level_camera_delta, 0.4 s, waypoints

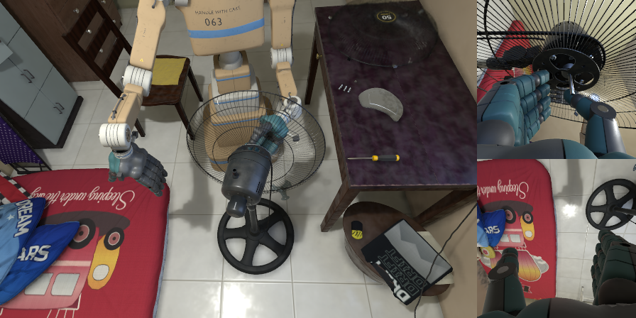R -467 889 461, -16 99 -6, 99 15 -8, 156, tips 0 -96 181, 43 93 184, 14 93 184, -14 93 184, -43 93 184. L -28 877 564, -67 1 -74, 0 -100 -1, 27, tips 0 28 180, 43 -24 184, 14 -24 184, -14 -24 184, -43 -24 184. Camera 1695, -8 86 51, 100 9 0

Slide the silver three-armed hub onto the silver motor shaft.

R500500499500500500500 L523501494501504501498t500499500i500501500m500500500r500500500l500501500
